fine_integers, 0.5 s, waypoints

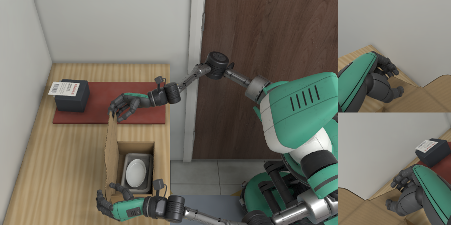R 816 -228 996, 80 55 -24, 57 -82 0, 28, tips 15 25 124, 21 69 125, 4 66 125, -12 67 122, -28 67 109. L 898 65 1000, 40 -88 -24, -91 -41 -1, 27, tips 15 -26 125, 21 -68 125, 4 -68 125, -12 -67 122, -28 -71 109. Base. Camera 885 689 2024, -19 -64 -75, -96 28 0
81618,-22803,99599,-21237,-6538,-16574,2754,1521,2502,12435,2056,6876,12511,408,6636,12521,-1246,6688,12174,-2797,6730,10897,89761,6511,99983,17252,-11263,13630,2707,1545,-2610,12464,2076,-6807,12523,427,-6826,12487,-1229,-6731,12166,-2754,-7139,10946,0,0,0

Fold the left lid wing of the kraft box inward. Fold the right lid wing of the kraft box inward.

81590,-22511,99449,-21302,-6458,-16621,1230,1531,3300,12441,2054,6104,12514,409,5669,12527,-1247,5678,12180,-2704,5750,10898,89614,6347,99901,17290,-11223,13654,1270,1455,-3355,12413,2075,-5938,12526,429,-6053,12490,-1233,-5725,12187,-2763,-6081,10949,-10,-2,0
